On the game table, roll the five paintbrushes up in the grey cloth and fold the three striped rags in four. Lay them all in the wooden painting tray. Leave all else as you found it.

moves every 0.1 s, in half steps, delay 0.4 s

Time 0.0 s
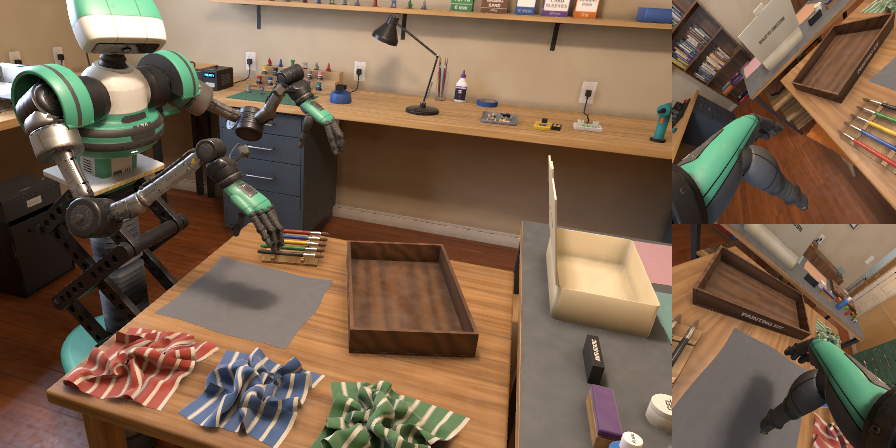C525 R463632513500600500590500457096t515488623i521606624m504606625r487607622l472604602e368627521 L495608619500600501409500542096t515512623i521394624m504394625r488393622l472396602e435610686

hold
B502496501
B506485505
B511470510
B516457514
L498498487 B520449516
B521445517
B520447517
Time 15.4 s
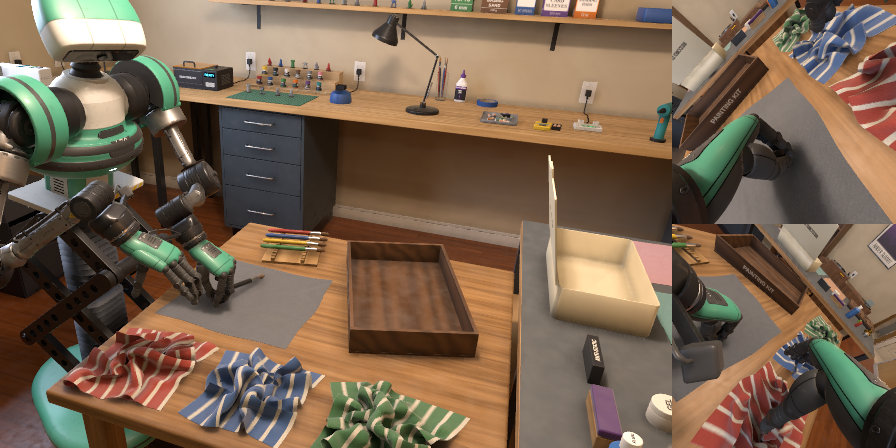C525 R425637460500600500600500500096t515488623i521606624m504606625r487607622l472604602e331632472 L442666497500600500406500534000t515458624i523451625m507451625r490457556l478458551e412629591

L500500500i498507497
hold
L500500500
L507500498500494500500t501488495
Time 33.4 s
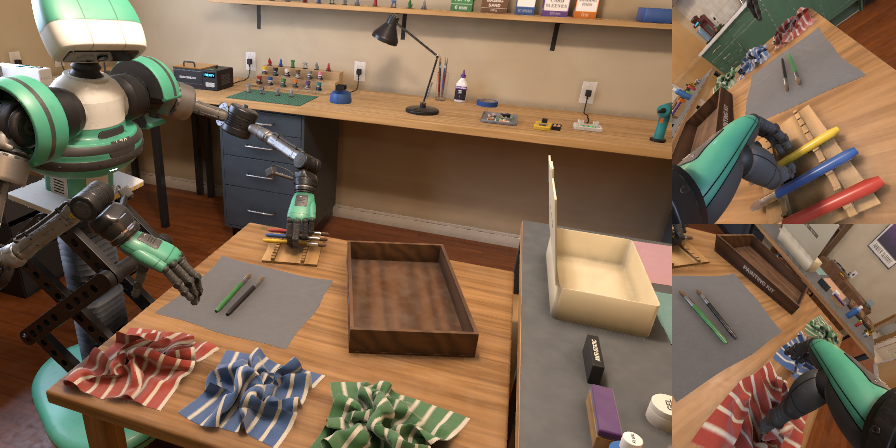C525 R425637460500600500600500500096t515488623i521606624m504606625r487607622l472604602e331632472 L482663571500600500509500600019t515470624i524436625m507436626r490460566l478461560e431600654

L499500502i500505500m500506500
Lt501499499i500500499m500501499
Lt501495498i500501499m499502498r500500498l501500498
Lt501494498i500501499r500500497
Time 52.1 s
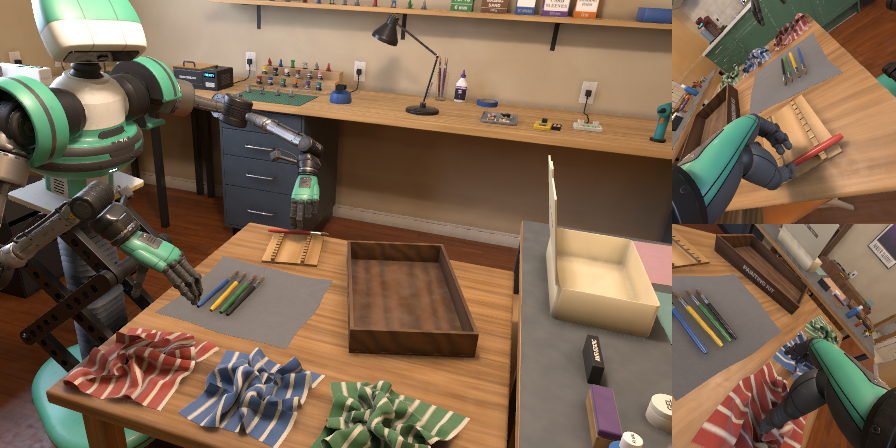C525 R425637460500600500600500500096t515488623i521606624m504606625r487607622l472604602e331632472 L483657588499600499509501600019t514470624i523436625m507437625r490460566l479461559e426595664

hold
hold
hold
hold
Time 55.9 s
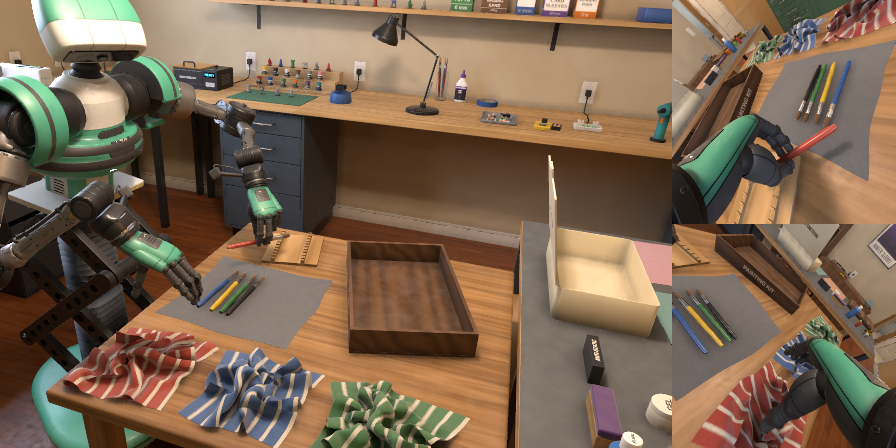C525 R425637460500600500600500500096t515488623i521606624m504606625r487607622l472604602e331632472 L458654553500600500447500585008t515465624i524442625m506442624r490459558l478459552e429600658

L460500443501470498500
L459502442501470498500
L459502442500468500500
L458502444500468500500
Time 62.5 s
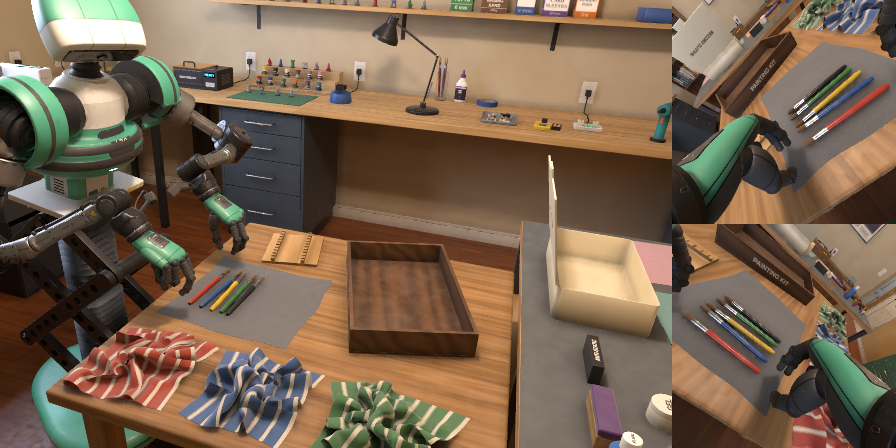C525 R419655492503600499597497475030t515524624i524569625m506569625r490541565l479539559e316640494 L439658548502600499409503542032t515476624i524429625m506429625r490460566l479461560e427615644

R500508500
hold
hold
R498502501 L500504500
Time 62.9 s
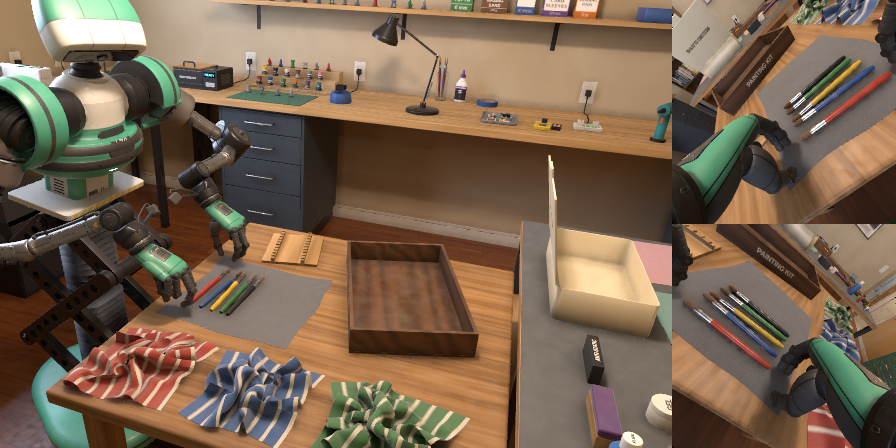C525 R419663493503600499596497474032t515524624i524570625m506571625r490540566l479539560e313639496 L439663549502600499409503542032t515476624i524429625m506429625r490460566l479461560e426616645

R498506501 L500506500
R498508501 L500508500
R498508501 L501508498
R498508501 L501508498
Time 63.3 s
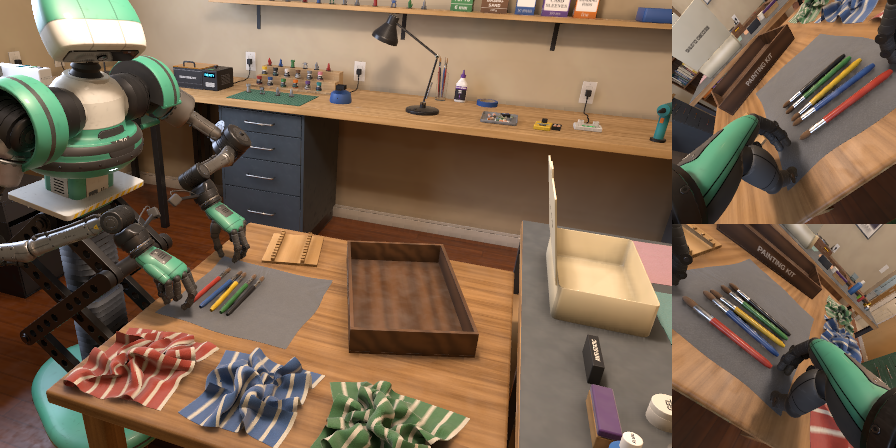C525 R419664493503600499597497474032t515523624i524570625m506570625r490540566l479539560e313639496 L439664549502600499409503542032t515476624i524429625m506429625r490460566l479461560e426616645

R498508499 L500508500
hold
hold
R500504500
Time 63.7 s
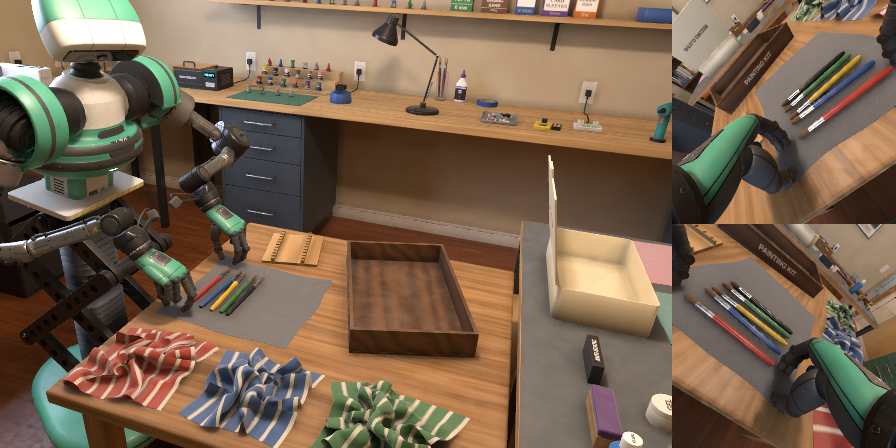C525 R418665493503600499597497474032t515523624i524570625m506570625r490540566l479539560e311639496 L439665549502600499409503542032t515476624i524429625m506429625r490460566l479461560e425617645

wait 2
R500506500t500499501 L500502500
R500508500 L501504498
L501504498
R498510499 Lt501501501
hold
Rt500498500
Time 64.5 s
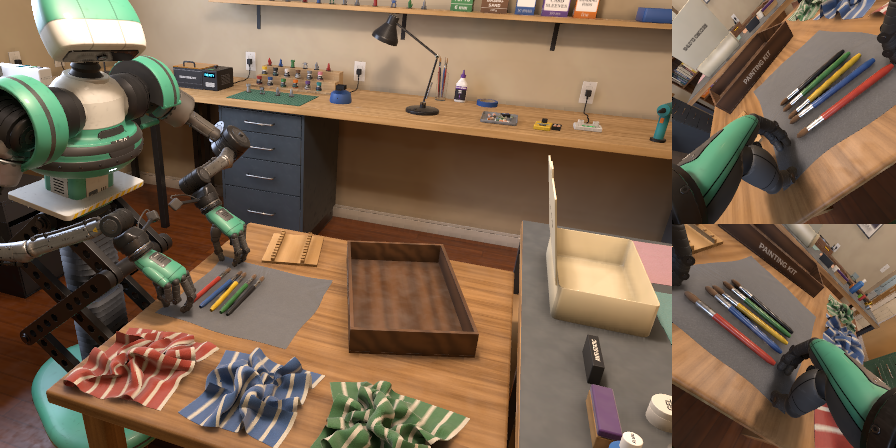C525 R418666493503600499597497474032t515524624i524570625m506570625r490540566l479539560e311639496 L439666549502600499409503542032t515476624i524429625m506429625r490460566l479461560e425617645

Rt500502500i500498500m500497500 Lt501498500i500501500m500502500
R500506500t500504500i500496500m500495500 L500504500t501495500i500504500m500504500
R500504500i500496500m500494500
Rt500504500i500496500m500494500 Lt501495500i500504500m500504500
R502504499t500505500i500496500m500494500 Lt500495500i500504500m500504500
Rt500505500i500496500m500494500 Lt500495500m500504500
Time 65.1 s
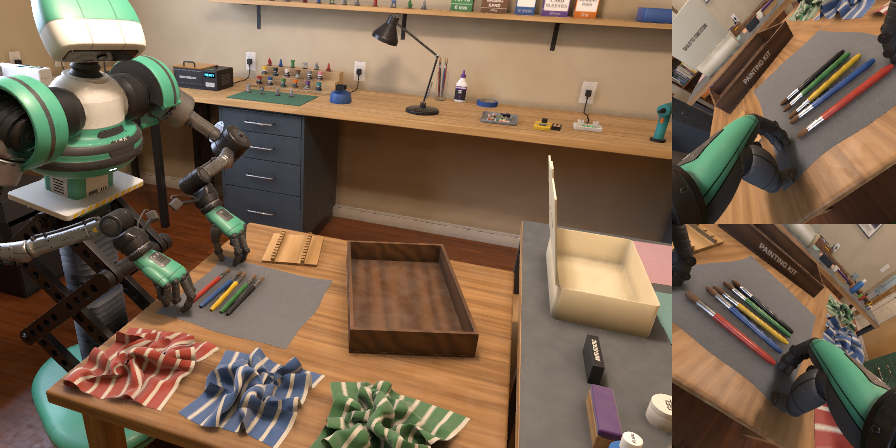C525 R418666493503600499597497474031t515524624i524570625m506570625r490540566l479539560e311639496 L440666549502600499409503542032t514476624i524429625m506429625r490460566l479461560e425617645

Rt500505500i500496500m500494500 Lt500495500i500504500m500504500
Rt500506500i500496500m500494500 Lt500495500i500504501m500504501
Rt500506500i500495500m500494500 Lt500495500m500504501
Rt500506500i500495500m500494500 Lt500494500i500505500m500505500
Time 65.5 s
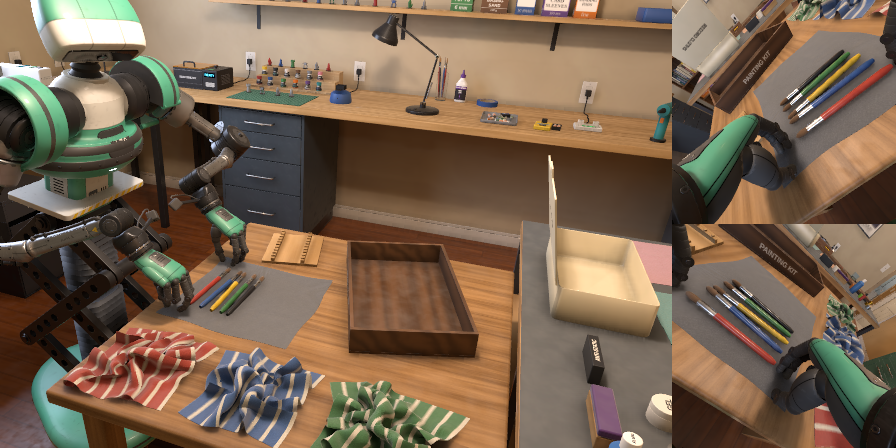C525 R418666494502600499597498474022t515527625i524566625m506563626r490540566l479539560e311639496 L439666549502600499409502542023t515473624i524434625m506434625r490460566l479461560e425617645

Rt500506499i500495500m500494499 L502504501t500494500i500507500m500506500
Rt500507499i500495500m500494499 Lt500494500i500507500m500506500
Ri500495500 Lt500494500i500507500m500506500
Rt500505500i500495500m500497500 Lt500493500i500507499m500506500
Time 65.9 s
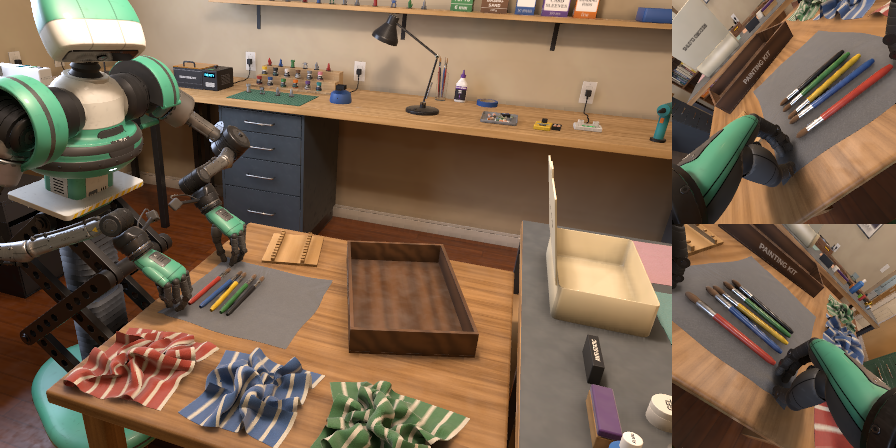C525 R418666493503600499597497474009t515533625i524560625m506555626r490540566l479539560e311639496 L439666549502600499409503542013t515467625i524439626m506440626r490460566l479461560e425617645

Rt500505500i500495500 Lt500492499i500507498m500506499
Rt500506500i500494499 Lt501493499m500505499
Rt500507499 Lt501492497i498504499m500503498
Ri499498499 Lt502484494i497506498m499507496r500500498l500500498
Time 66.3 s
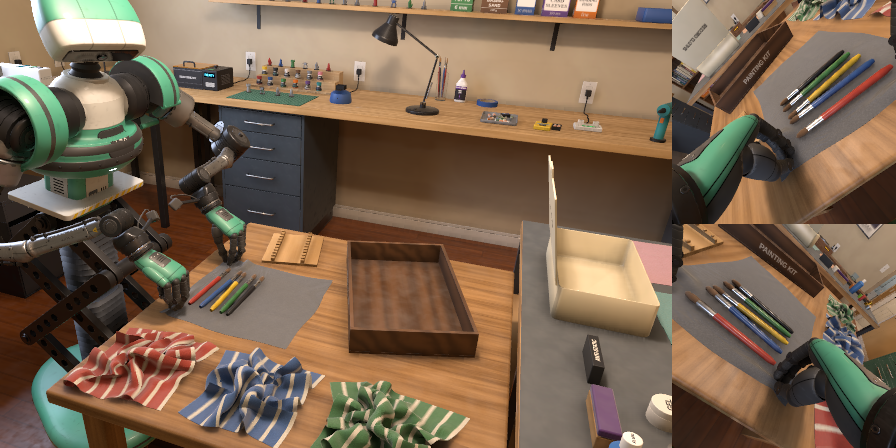C525 R418666493503600499597497474000t515539624i524554626m507548625r490540566l479539560e311639496 L439666549502600499409503542000t515462625i524447626m506447626r490460566l479461560e425617645

Rt501513496i498495498m499494497r500500499l500500499 Lt503477490i496510496m499510494r500500497
Rt502520492i496491497m498490495r500500497l500500497 Lt503476490i496511495m499511494l501500497
Rt503525489i496488495m498488493 Lr500500497
Rr500500497l501500497 Lr500500497l501500497
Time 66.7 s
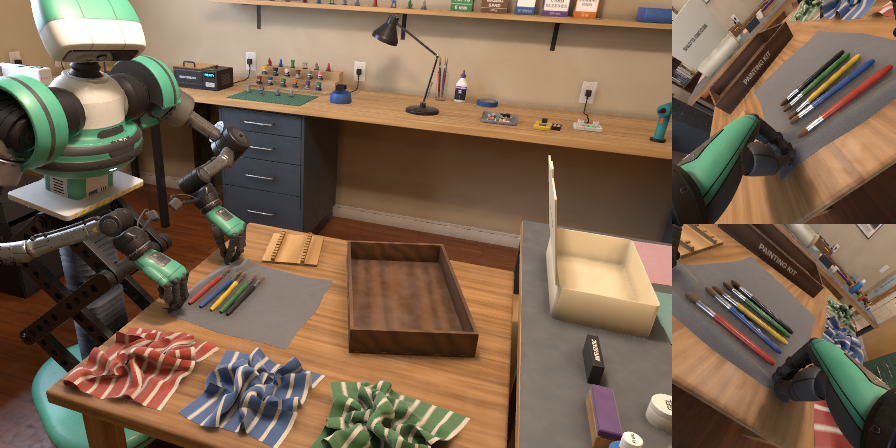C525 R418666493503600499596497474000t515540626i524549625m507548626r490540566l479539560e311639496 L439666549502600499409503542000t515459626i525452625m506451626r490460566l479461560e425617645

Rt503522490r500500497l501501498 Lr500500497
Rr500500497l501501498 Lr500500497l500500498
Rr500500497l500500498 Lr500500497l500500498
R500500500r500500497l500500498 L500500500l500500498
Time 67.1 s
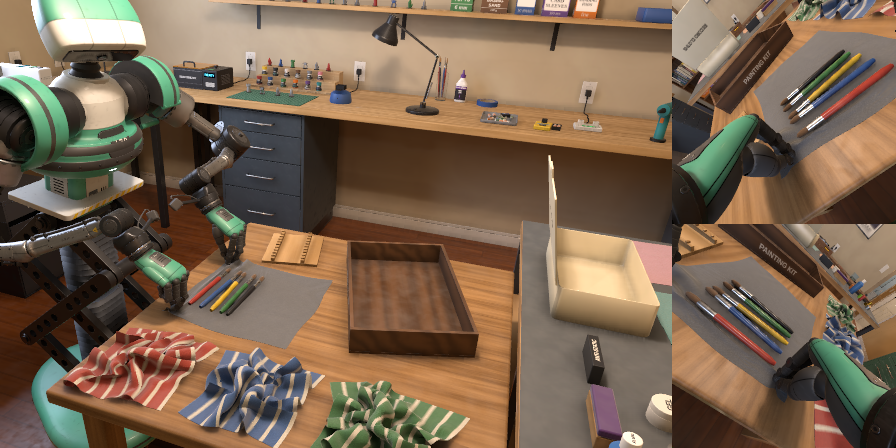C525 R418666493503600499597497474000t514543625i523547625m505547626r490540564l479539557e311639496 L440666549502600499409503542000t515457625i523452625m508451625r490460563l479461557e425617645

R498496499l500500498 L500496500r500499498l500499498
R500490500r500501497l500501498 L500490500
R500486500l500501498 L500486500
R500486500 L500486500r499499499l500499499
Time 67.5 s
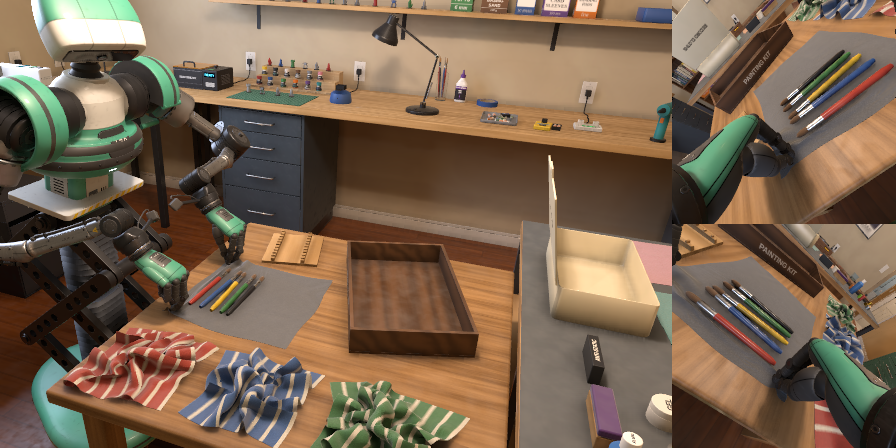C525 R418666493503600499597497474000t514544624i524546624m506547625r490540560l479540555e311639496 L440666549502600499409503542000t515457625i523451625m508451625r491460559l479461554e425617645

R500488500r499501499l500501499 L500488500
R500492500 L500492500r499499499l500499499
Rt500499500i500504501m501504500r499501501l500500501 L500496500r500498499
Rr500500504l501498504 Lt500499500i501498500m498498500r500499502l500500502
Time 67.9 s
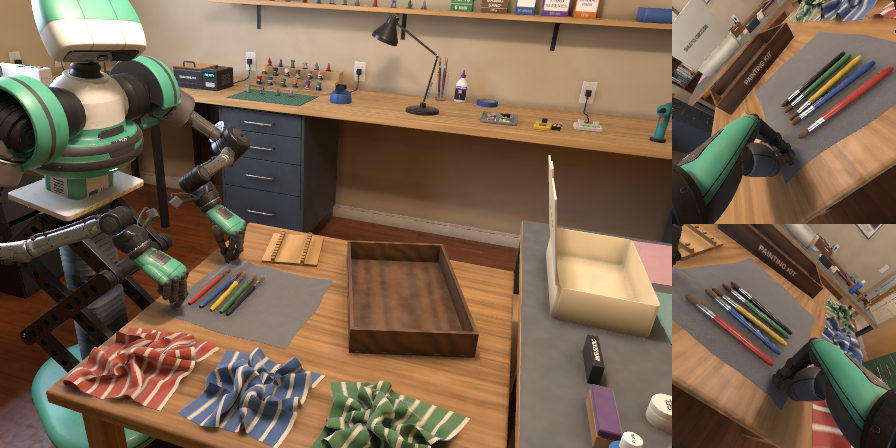C525 R418664493503600499597497474000t515544624i524546624m506547625r491541557l479541552e311639496 L440665549502600499409503542000t515457625i523451625m508451625r491459557l479460552e425617645

Rr500499506l501498505 Lr500501505l501501504
Rt501506498i500501500m500499499r500499506l501498505 Lt500500499r500502507l501502506
Rr500500502l500500502 Lt501498498i500501499
Rt501504499i500502500r500500501l500500501 Lt501496498i500502499m500502499
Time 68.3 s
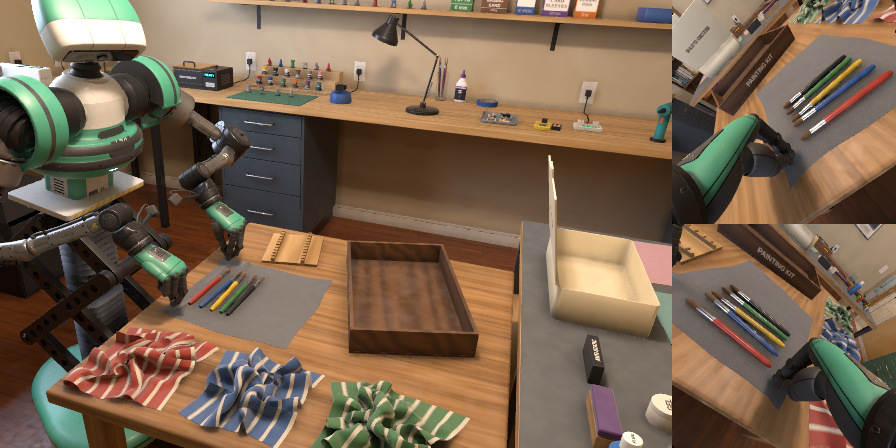C525 R418663493503600499597497474000t514543625i524546624m506548626r490542557l478542551e312639496 L440663549502600499409503542000t515457625i523451625m508451625r490458556l478459551e425617645

Rt501501500i501504501m500501500 Lt501497499i500501500m500500499l500500501
R502500499501500504500t500494500i502510502m500508500r500499501l500500501 L502500499501500502500t500505500i501494501m500493500r500500501l500500501
R505500497502500507500t500484500i502520502m500516501r500500502l500500502 L504500499502500507500t500516501i502485501m500487501r500500502l500500502
R507502498504500509500t501480500i501523501m500519501r500500502 L507500498504500509500t500521501i501479501m500484501r500500502
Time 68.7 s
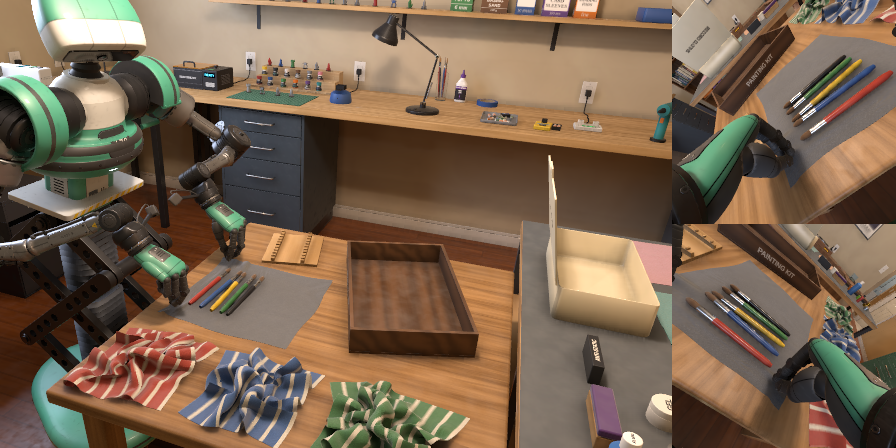C525 R418663493503600499597497474000t514542624i523548625m506550625r490541563l479539557e312639496 L440663549502600499409503542000t515458624i524449625m506449626r490460563l479461557e425617645

R507502498504500509500m500514500r500500502 L507502498504500509500t500516500i500486500m500485500r500500502e511492491
R507502498502498507500i499509498 L507502498504500507500i498493499
R504502499502498507500t500498500i499502499 L507500498505500506500
R502500499 L505500497503500505500
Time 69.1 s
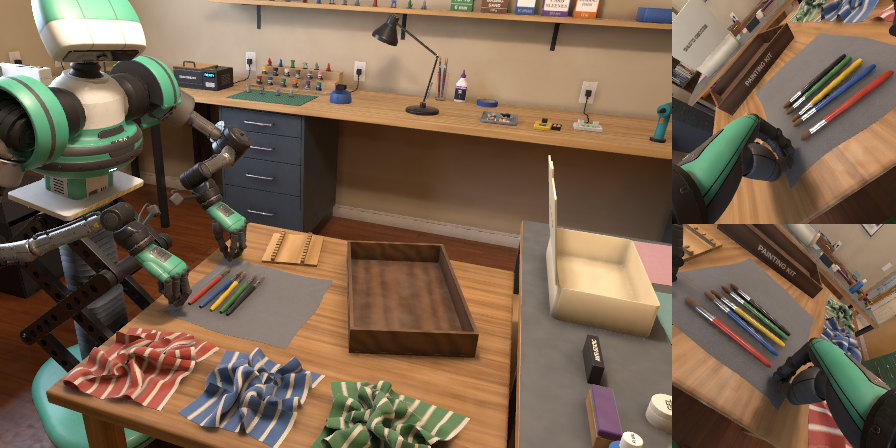C525 R418663493500600500597500474006t514536625i525556627m506558625r490540564l478540558e314640495 L440663549500600499409500542004t515462624i525443626m506443625r490460564l479461558e426616645

R502500499501500504500 Li500499500
L502500501501500502500
hold
L500498500
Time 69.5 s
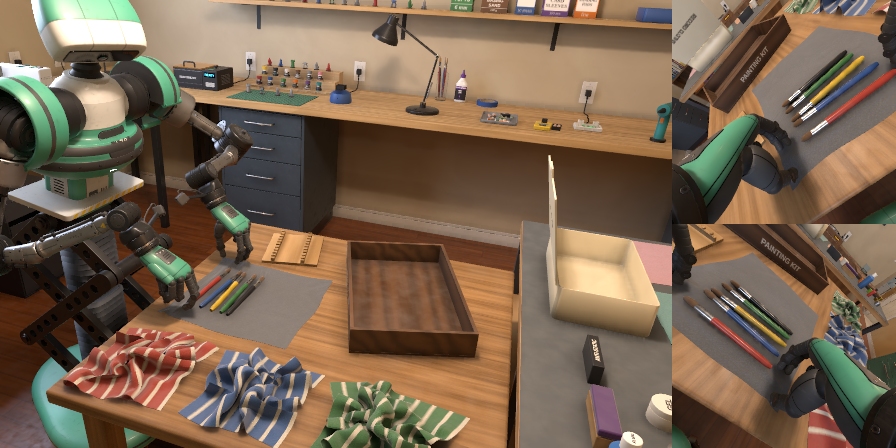C525 R419664493494600502597506475036t515522625i524572625m506572625r490540566l478540559e318641494 L441664548494600502409494542034t515478624i524429625m506428625r490460566l478461559e428615643

hold
hold
hold
R500504500 L500504500
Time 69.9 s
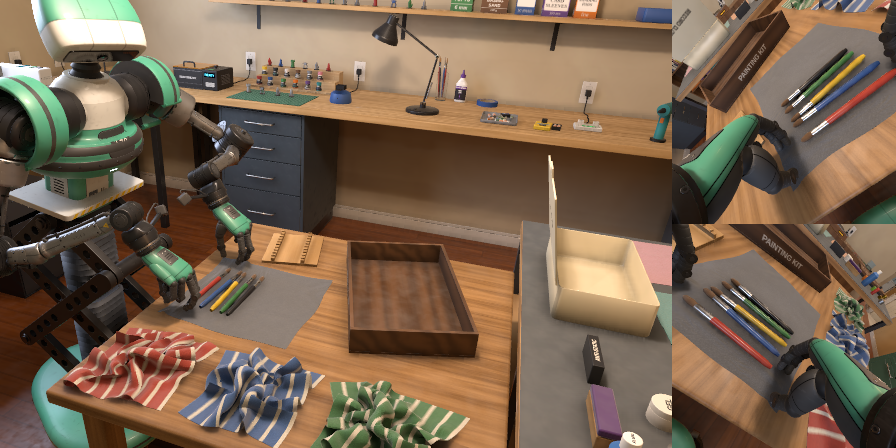C525 R420664493492600502596508475035t515522625i524572626m506572625r490540566l478540559e320641494 L442664548492600503410492542035t515478624i524428625m506428625r490460566l479461559e428615643

R500508500 L500510500
R500510500 L500512500
R500510500 L500512500
R500510500 L500512500
R500510500 L500510500
Ri500501500 L498508501500500500500
